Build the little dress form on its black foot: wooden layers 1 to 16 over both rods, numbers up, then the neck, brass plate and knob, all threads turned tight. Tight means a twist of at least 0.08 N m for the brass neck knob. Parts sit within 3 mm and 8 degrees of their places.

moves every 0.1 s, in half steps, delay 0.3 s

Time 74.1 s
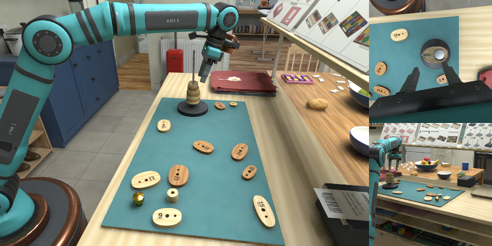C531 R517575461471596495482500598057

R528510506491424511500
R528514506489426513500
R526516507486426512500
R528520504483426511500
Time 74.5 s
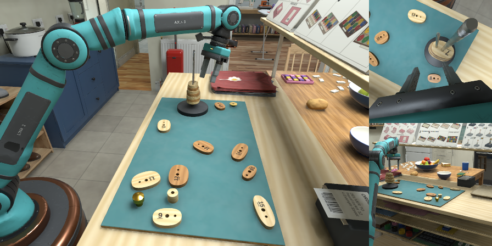C531 R523577462473594478436500577057

R528522507482426510500
R529524509479426508500
R530528510480426504500
R529536513480428502500
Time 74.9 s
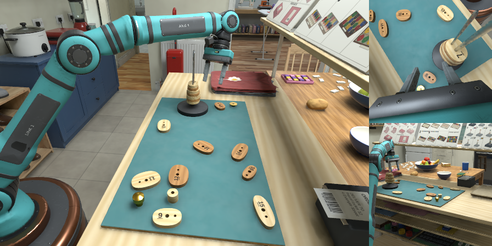C531 R529581464483589457407500538057

R529550516484430499500
R528560523488436498500
R524560521494454498500
R516552518498474499500
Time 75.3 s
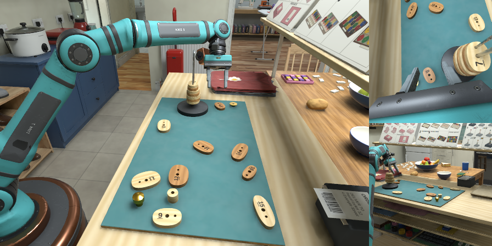C531 R535589467505582442400499490057

R506532509501490498500
hold
hold
hold
